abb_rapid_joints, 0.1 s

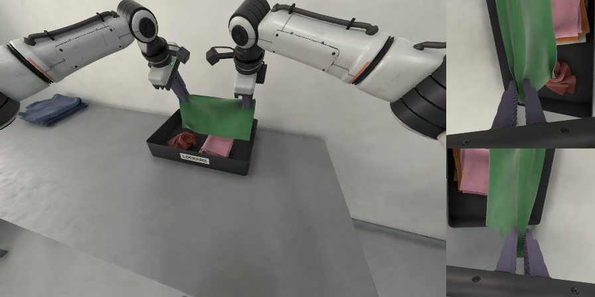R joints 104 6 -86 65 71 -89 -22, 644 -26 273, 51 -8 -85, 84 -14 52, 11. L joints 102 34 -85 72 81 -76 -61, 684 208 273, 52 -9 -85, -84 15 -52, 12. Torso joints 337. Base. Head 6 43. Camera 153 8 512, 73 7 -68, 10 -100 0
T_ROB_R: MoveAbsJ [103.5,5.8,-85.8,65.3,70.8,-88.9,-22.1], vmax, fine, tool0;
T_ROB_R: g_MoveTo 10.9;
T_ROB_L: MoveAbsJ [102.0,33.9,-85.3,71.6,80.8,-76.1,-61.0], vmax, fine, tool0;
T_ROB_L: g_MoveTo 11.8;
Set_torso [337.1];
Set_base [0.0,0.0,0.0];
Set_head [5.7,43.0];

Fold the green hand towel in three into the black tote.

T_ROB_R: MoveAbsJ [103.5,5.8,-85.9,65.4,70.7,-88.9,-22.1], vmax, fine, tool0;
T_ROB_R: g_MoveTo 5.7;
T_ROB_L: MoveAbsJ [102.0,33.9,-85.3,71.6,80.8,-76.1,-60.9], vmax, fine, tool0;
T_ROB_L: g_MoveTo 6.2;
Set_base [0.0,-0.1,0.0];
Set_head [5.8,42.9];
